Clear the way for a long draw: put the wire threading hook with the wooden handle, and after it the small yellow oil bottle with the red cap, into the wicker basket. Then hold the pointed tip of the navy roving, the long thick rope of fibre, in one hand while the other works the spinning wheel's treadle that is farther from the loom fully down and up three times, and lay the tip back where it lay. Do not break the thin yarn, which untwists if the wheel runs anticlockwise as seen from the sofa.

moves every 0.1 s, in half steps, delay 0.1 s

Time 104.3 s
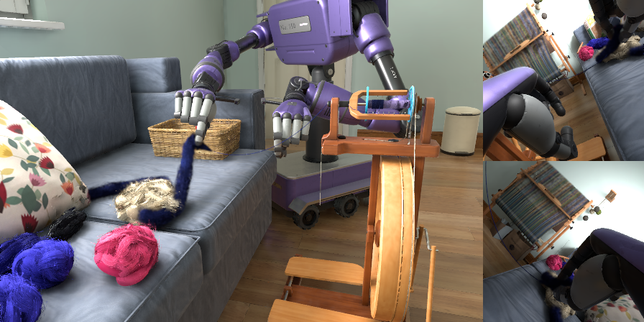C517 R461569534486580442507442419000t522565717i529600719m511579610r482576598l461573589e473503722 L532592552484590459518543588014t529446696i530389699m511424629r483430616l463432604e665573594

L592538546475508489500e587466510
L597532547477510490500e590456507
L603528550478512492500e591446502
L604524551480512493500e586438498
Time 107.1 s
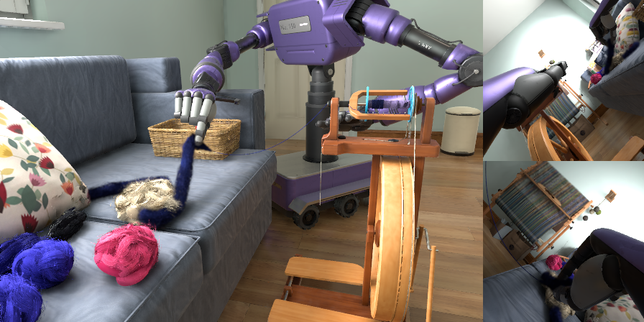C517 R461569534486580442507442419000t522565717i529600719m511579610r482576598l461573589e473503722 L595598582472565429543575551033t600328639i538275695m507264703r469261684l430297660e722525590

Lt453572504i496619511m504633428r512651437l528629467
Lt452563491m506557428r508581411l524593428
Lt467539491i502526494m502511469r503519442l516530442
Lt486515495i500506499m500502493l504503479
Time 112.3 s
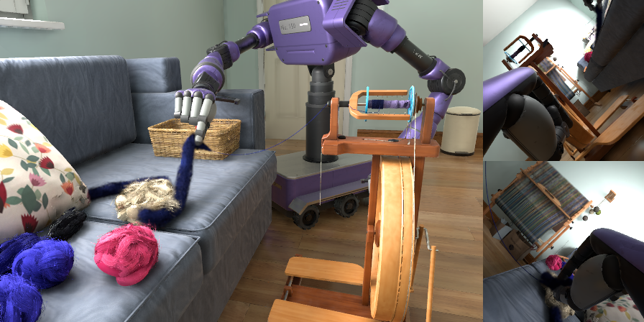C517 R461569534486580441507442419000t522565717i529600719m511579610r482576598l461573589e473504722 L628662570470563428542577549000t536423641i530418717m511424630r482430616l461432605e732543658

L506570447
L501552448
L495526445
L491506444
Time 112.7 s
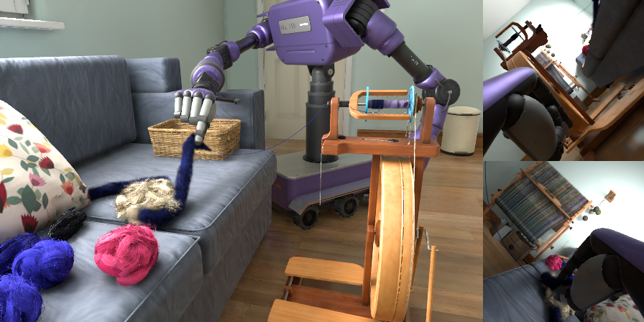C517 R461569534486580441507442419000t522565717i529600719m511579610r482576598l461573589e473504722 L629676558470563428542576549000t536423641i530418717m511424630r482430616l461432605e723553650

L488488447
L484478451
L489468467
L491454474e516482500
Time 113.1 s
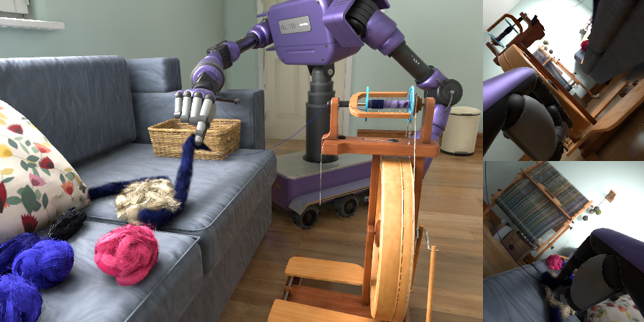C517 R461569534486580442507442419000t522565717i529600719m511579610r482576598l461573589e473503722 L627674549472564429543575551000t536423641i530418717m511427626r482430616l461432605e722554645

L496438483m500497503
L499426492m500496505
L503416500m500495506
L505410507m500494507
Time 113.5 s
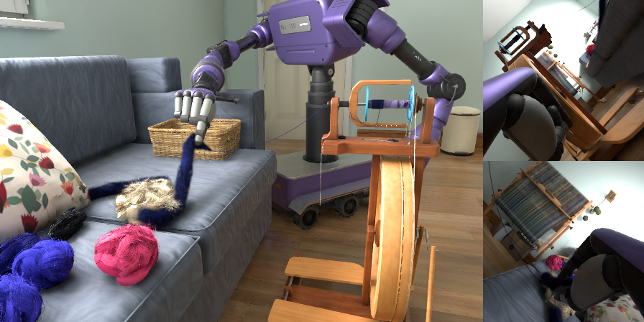C517 R461569534486580442507442419000t522565717i529600719m511579610r482576598l461573589e473503722 L627661550472562427542577549000t536423641i530418717m511429624r482430616l461432605e727548648

L505410507m500495507e547434510
L505414507m500494507
L502414507
L502408504i499497501m500499500
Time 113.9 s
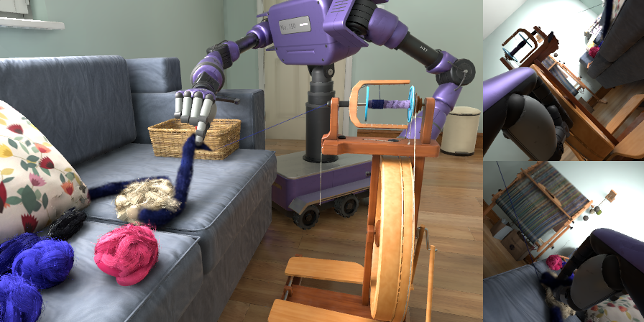C517 R461569534486580442507442419000t522565717i529600719m511579610r482576598l461573589e473503722 L628643552473566429543574552000t536423641i531419717m511421633r482430616l461432605e737534652

L500404497i499495502m500503497
L498406490m500503496
L495408482i499494502m500502498
L492410472
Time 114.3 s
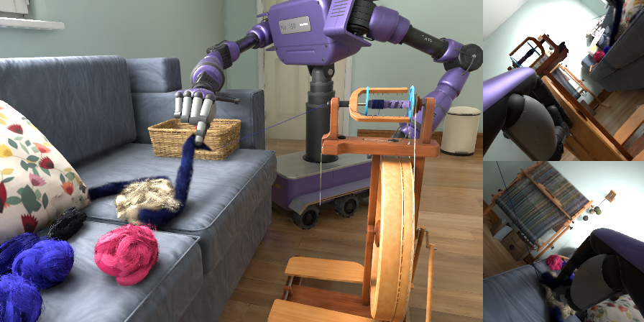C517 R461569534486580442507442419000t522565717i529600719m511579610r482576598l461573589e473503722 L627623552473567430543573553000t536423641i531420717m511423630r482430616l461432605e745519653

L491412465i499492502
L487416460
L485420453i498490503
L484424449i498491503
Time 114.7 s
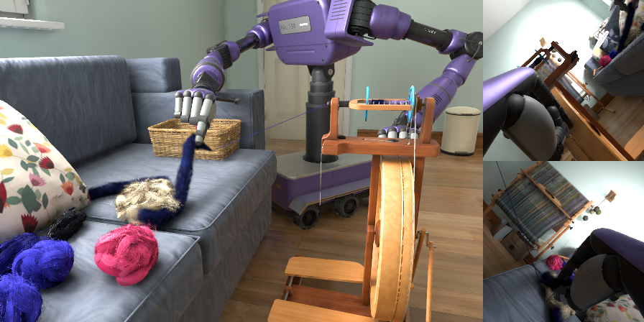C517 R461569534486580442507442419000t522565717i529600719m511579610r482576598l461573589e473503722 L625605545473567431544573553000t536424641i531421716m511423630r482430616l461432605e749508651

L486426456e496514517
L491428468i498488504e490532560
L501436493e487536584
L511448520i500502499e488526593
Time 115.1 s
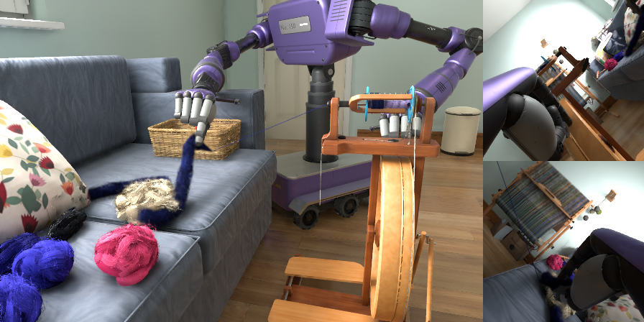C517 R461570533486580442507442419000t522565717i529600719m511579610r482576598l461573589e473503722 L622589537472567431544573553000t536423641i529410720m511423630r482430616l461432605e750505656

L522476548i501506498e481524600
L527504566i500500501e486510583
L529534576i501504499
L528558575i501504499
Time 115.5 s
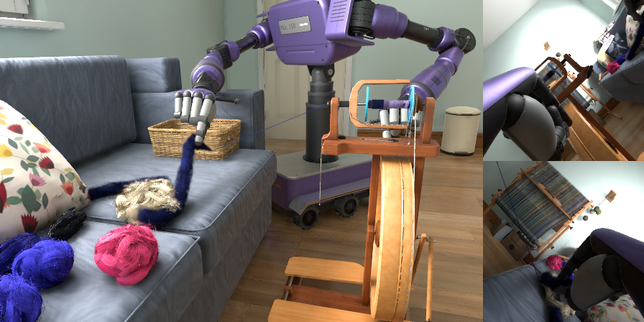C517 R461569534486580442507442419000t522565717i529600719m511579610r482576598l461573589e473503722 L626585548473565429543574552000t536423641i529412719m511423630r482430616l461432605e749503676

L524578564
L521592552
L517600541
L515606537
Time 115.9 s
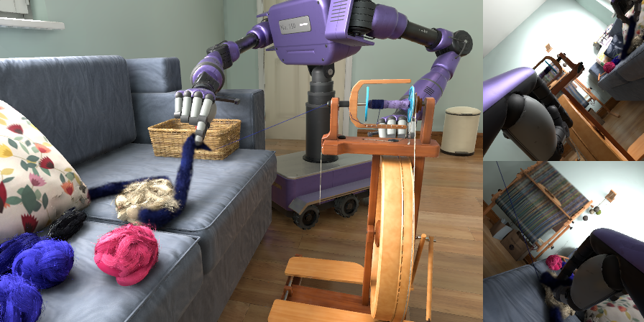C517 R461569534486580442507442419000t522565717i529600719m511579610r482576598l461573589e473503722 L630602561472563428542576550000t536423641i530416718m511423630r482430616l461432605e748505679

L515606534e478560494
L515606532
L510604525e480558474
L505602515
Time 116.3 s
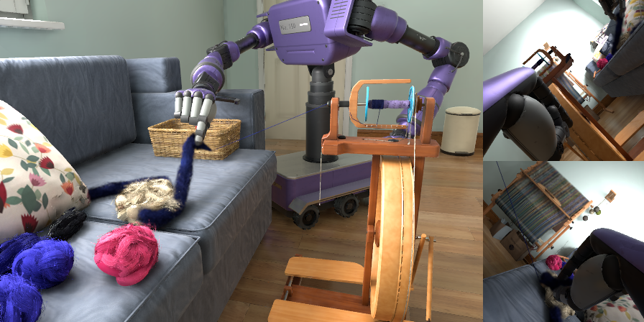C517 R461569534486580441507442419000t522565717i529600719m511579610r482576598l461573589e473504722 L633624568471562427541576549000t536423641i530416718m511423630r482430616l461432605e744517677

L502602501
L499604492
L498576490
L498534496
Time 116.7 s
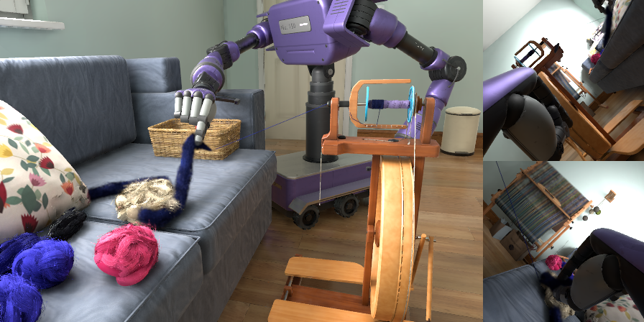C517 R461569534486580441507442419000t522565717i529600719m511579610r482576598l461573589e473504722 L633645568470562428541577549000t536423641i530416718m511423630r482430616l461432605e738531669

hold
L502498501
hold
hold
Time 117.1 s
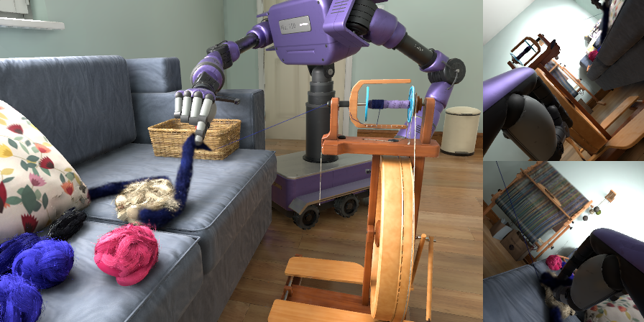C517 R461569534486580442507442419000t522565717i529600719m511579610r482576598l461573589e473503722 L633647568472564429542575551000t536423641i530416718m511423630r482430616l461432605e737533668

hold
L503500503
hold
L502500501
